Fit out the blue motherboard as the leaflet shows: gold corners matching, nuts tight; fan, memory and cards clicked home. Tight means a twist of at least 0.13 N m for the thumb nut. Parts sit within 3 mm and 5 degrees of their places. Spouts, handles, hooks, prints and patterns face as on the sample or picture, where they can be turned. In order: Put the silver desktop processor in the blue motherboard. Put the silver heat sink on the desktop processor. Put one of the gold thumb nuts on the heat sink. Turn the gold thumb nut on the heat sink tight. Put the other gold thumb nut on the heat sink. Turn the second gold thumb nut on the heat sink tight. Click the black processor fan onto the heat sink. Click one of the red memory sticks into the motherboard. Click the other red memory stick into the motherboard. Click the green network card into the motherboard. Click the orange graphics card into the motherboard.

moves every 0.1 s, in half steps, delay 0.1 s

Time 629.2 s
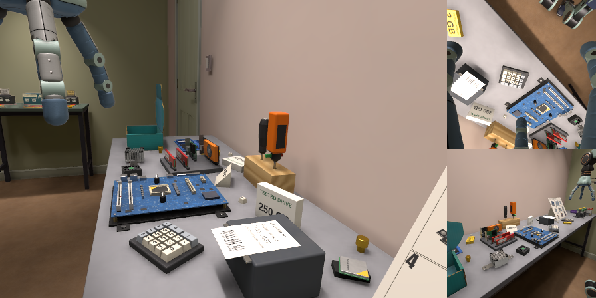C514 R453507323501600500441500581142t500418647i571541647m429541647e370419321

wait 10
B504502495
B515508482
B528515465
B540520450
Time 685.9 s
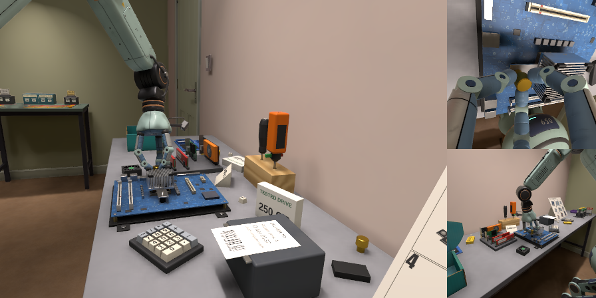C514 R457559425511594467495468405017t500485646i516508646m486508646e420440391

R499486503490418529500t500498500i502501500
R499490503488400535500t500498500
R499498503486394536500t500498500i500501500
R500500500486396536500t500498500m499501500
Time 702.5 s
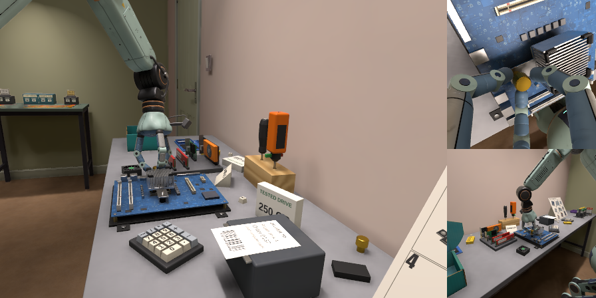C514 R458559425512594467453476415025t500479646i518510647m483510647e420440391

R500500500514602464500t500504501
R500500500513602463500t500504498i492496496m507496496
R498500501513606463500t500511493i483491490m516490489
R501500502513606463500t500515491i479488487m520487486
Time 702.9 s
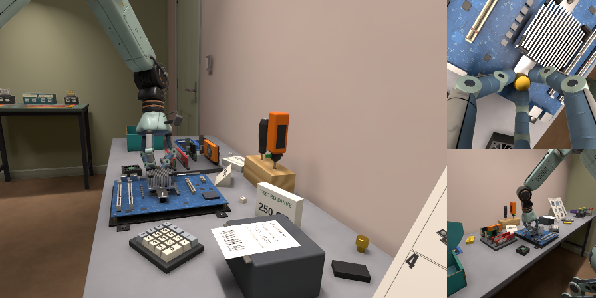C514 R458559425512594468406500466019t500483647i516509647m485510647e420440391

R501498502513606463500i480490488m518488488
R501496502513606463500t500518490i477489486m520485486
R500496500513606463500t500519489i476490485
R500498500513604463500m520484486
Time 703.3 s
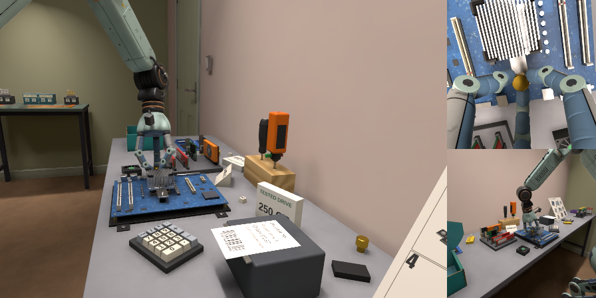C514 R457559425511594468414526544016t500483646i515506645m488509645e420440391

R500498500513604463500i477491487
R500496500513604463500m519483486
R500498500511604463500
R500498500511604463500t500520488i480491489m520483484
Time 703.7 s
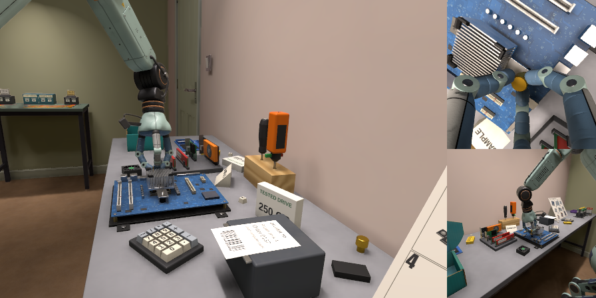C514 R457559425511594468479533592015t500482646i513506643m487509646e420440391

R502500499512606461500
R502500499512606461500
R501500497511604463500
R501500497512606461500i481491490m523483482
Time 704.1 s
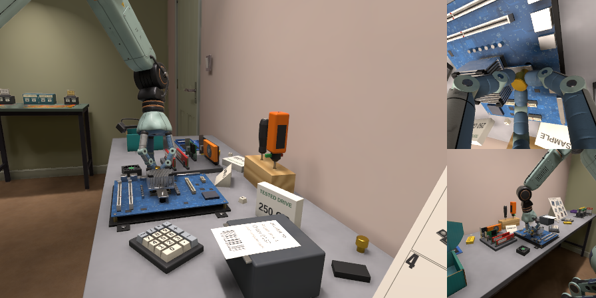C514 R457559425511594468557520580015t500483645i512506643m485507646e420440391

R500500500512606461500
R500500500511604463500
R502500499511604463500t500517491m525481480
R500500500512606461500
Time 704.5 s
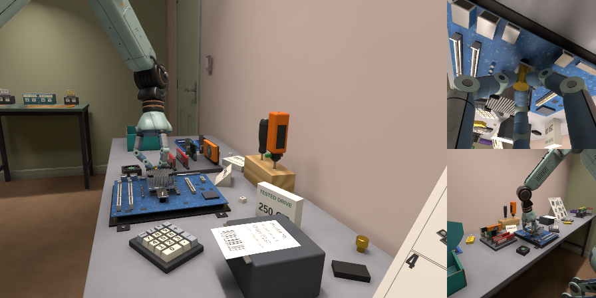C514 R457559425511594468599494515015t500486644i512508644m485508647e420440391

R499500498512606461500t500515492i481488488
R499502498512606461500
R500502500511604463500t500514493i479488486m525481479
R500502500513606463500
